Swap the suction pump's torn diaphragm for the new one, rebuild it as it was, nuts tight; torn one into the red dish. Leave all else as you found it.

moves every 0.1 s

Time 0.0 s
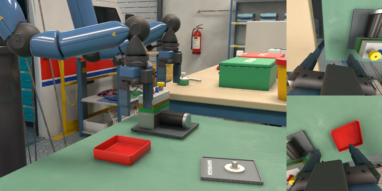C512 R496561479500600500440500420094e416510483 L526555568500600500440500420094e450522571

hold
R500497500 L500497500
R500490500e500491500 L500490500e500491500
R500482500e500482500 L500482500e500482500
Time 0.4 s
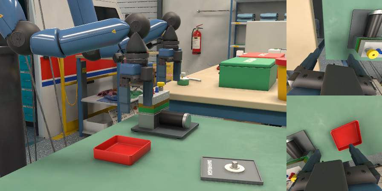C512 R496557479500600500440500420094e416508483 L526552568500600500440500420094e451521571

R500478500e500478500 L500478500e500478500
R499480500e500479500 L499480500e499479500
R499485500e499483500 L499486500e499483500
L500494500
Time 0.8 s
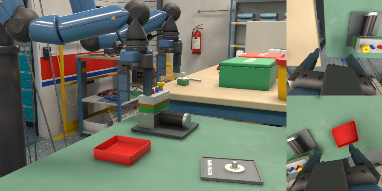C512 R496550479500600500440500420094e416499483 L526545568500600500440500420094e450511571

L500499500
hold
hold
hold
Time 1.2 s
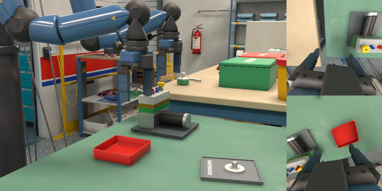C512 R496550479500600500440500420094e416499483 L526545568500600500440500420094e450511571

R500494500 L500499500500500498500
R500489500 L501498500500500496500
R500484500 L501492500500500494500
R499481500 L501487500500500494500
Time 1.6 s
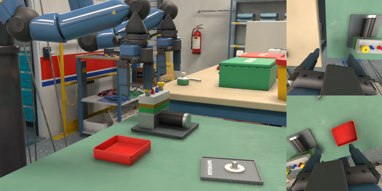C512 R496545479500600500440500420094e417499483 L527543568507600500440504420094e448512572

R500487500 L501491500500500496500
R500496500 L500497500
hold
hold
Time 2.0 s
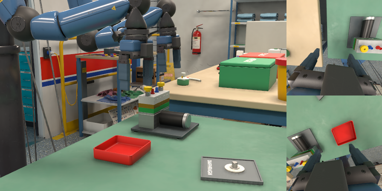C512 R496543479500600500440500420094e417498483 L527541568509600500441505420094e447512572

hold
B500500506
B500499517
R500499501 B500497530
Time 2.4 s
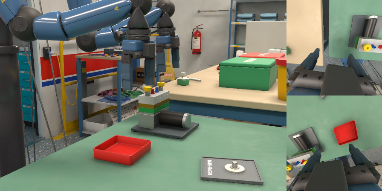C512 R498543482500600500443500418094e419498484 L526541573509600500443505418094e446512573

B501496541
B501496550
B501496558
B501495565
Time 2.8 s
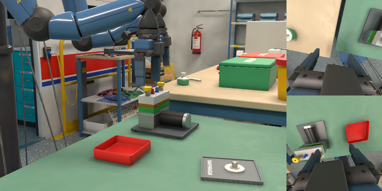C512 R505543500500600500457500410094e426498488 L518541594509600502458505410094e440512580

B501494571
B501494575
B501494575
B501495574
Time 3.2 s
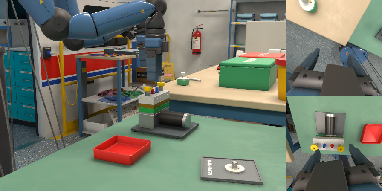C512 R510543526500600500479500402094e436498496 L501541620508600504479505402094e429512590

B501495572
B501495568
B500495561
B500496552
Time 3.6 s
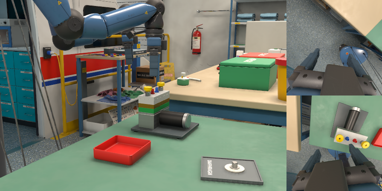C512 R509543550500600500499500400094e443498506 L482541641507600505499505400094e417512596

B501497542
B501497531
R500500499 B500498520
B500499509
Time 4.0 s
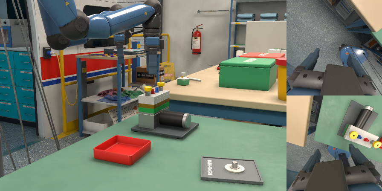C512 R508543560500600500508500400094e446498511 L472541648507600506508505400094e410512598

hold
hold
hold
hold
R499499490500504500500 L502501493500496500500
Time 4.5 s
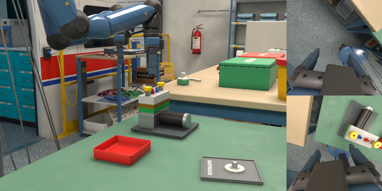C512 R508543560500600500508500400094e446498511 L473541647507600506508505400094e410512598

R498498479500508500460 L504503485500492500500
R497497466500513500460 L506505476499488501500
R496496458500516500460 L509506469499485501500
R496497454501518499500 L510506466499483501500
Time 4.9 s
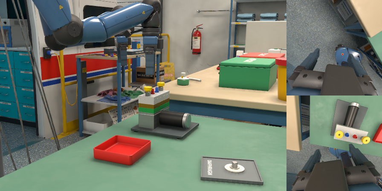C512 R507541546500600500489500401094e442503504 L475543638505600506525505403094e409512595

R496498454501518499500 L509506466498482501500
R496500455500518498462 L509507467498482500500
R496502457500517498500 L510508467498483500500
R497506464500514500500 L510507467498483500500
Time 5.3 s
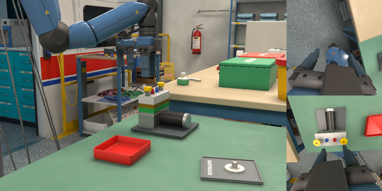C512 R505541526503600502463503407054e434508493 L480547623502600505550503414094e408513592

R497510473499510502500 L510506467498482500500
R498509485499506503500 L510507467498482500500
R500506496499502502500 L511507467498483500500
L511507467498483500500
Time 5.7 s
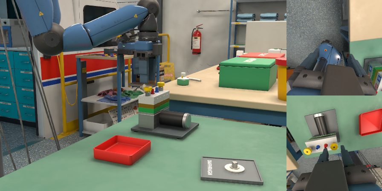C512 R504545518500600501453501412042e432509491 L484550608501600503572502430094e408513591

R500500501 L510507467498483500500
L510507467498482500500
L509506469498483500500
L505503480499490500500
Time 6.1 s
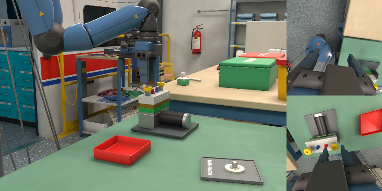C512 R504545519500600500453500411042e433509491 L489553593500600501587501451094e411512589

L502501493
L501500500499500499500
hold
hold
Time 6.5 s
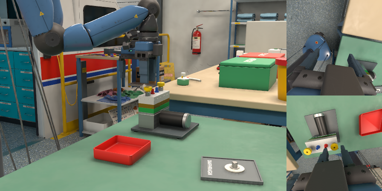C512 R504545519500600500454500411042e432509491 L490553592500600500589500454094e411512589

R500506500
R500512499
R500514499
R500512500
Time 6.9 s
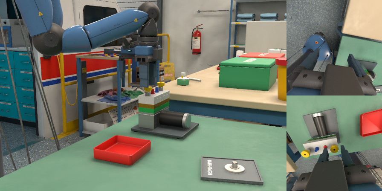C512 R504549518500600500454500411042e432509491 L489553592500600500589500454094e411512589

R500508501
R499504500
R499502500
hold
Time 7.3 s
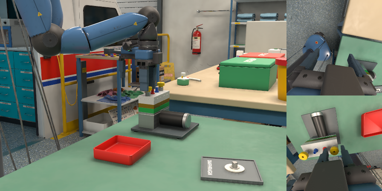C512 R504552519500600500454500411042e431509490 L489553592500600500589500454094e411512589

hold
R500499500500500500474
hold
hold
R500500500
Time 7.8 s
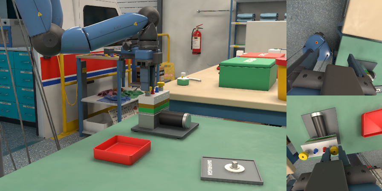C512 R504552519500600500453500411026e431509490 L489553592500600500589500454094e411512589

hold
hold
R500500500500496500500
R500500500500477500500
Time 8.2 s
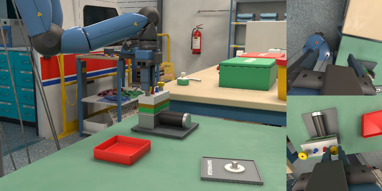C512 R504552519500600500460500408026e431509490 L489553592500600500589500454094e411512589

R500500500500456500500
R500500500500447500500
R500500500500446500500
R500500500500446500500
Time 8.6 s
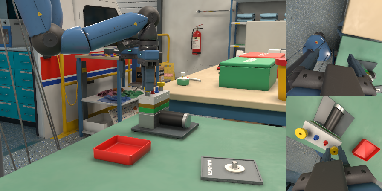C512 R504552518500600500537500407026e431509490 L489553592500600500589500454094e411512589

R500500500500446500500
R500500501500445500500
R500500501500445500500
R500500501500446500500
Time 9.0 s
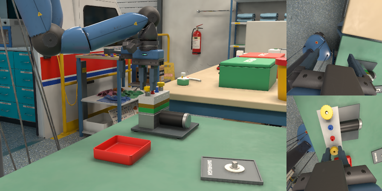C512 R504552518500600500594500465026e431509490 L489553592500600500589500454094e411512589

R500500501500446500500
R500500501500446500500
R500500501500445500500
R500500501500446500500
